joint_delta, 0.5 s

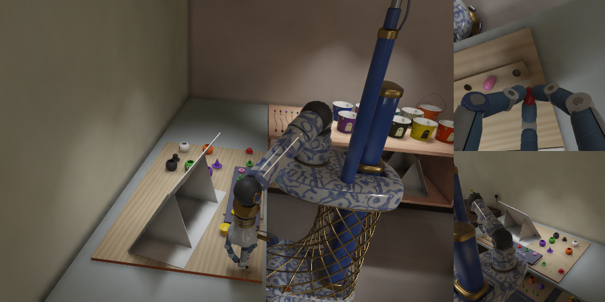R joints -80 62 -29 66 30 60 6, 311 539 61, 0 0 -100, 74 68 0, 8, tips 0 -12 146, 11 6 146, -10 6 146. Torso joints 556. Base. Camera 309 1219 787, 8 -88 -47, -99 -12 6

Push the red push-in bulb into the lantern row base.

R494346488712468446432492t500512494i484491490m515492491 B500500500
